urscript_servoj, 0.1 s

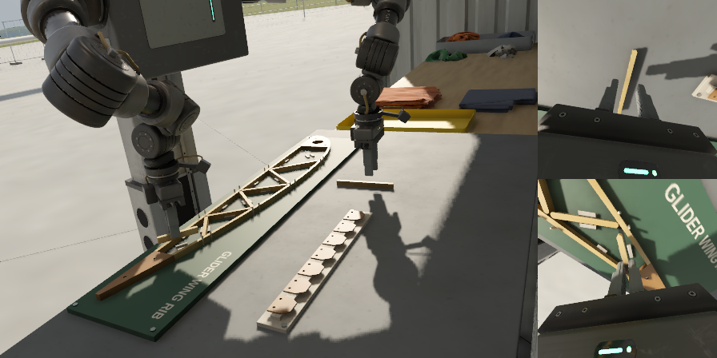R joints 73 20 -129 133 -68 -41 -50, 250 -210 60, -2 -3 -100, 94 -33 0, 7. L joints 79 41 -122 110 -55 -20 -6, 403 295 53, 0 0 -100, 32 -95 0, 32. Torso joints 909. Base. Camera 1078 -646 498, -70 61 -36, 69 71 -13
servoj([1.2667, 0.3538, -2.2530, 2.3251, -1.1815, -0.7097, -0.8743]) # right
rq_move(239) # right
servoj([1.3745, 0.7130, -2.1253, 1.9173, -0.9572, -0.3538, -0.1085]) # left
rq_move(181) # left
set_torso([0.909])
set_base([0.000, 0.000, 0.0000])

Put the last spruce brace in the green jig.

servoj([1.2617, 0.2737, -2.2667, 2.2648, -1.2289, -0.6342, -0.8032]) # right
rq_move(255) # right
servoj([1.3400, 0.6997, -2.1248, 1.8784, -0.9329, -0.3641, -0.1258]) # left
rq_move(194) # left
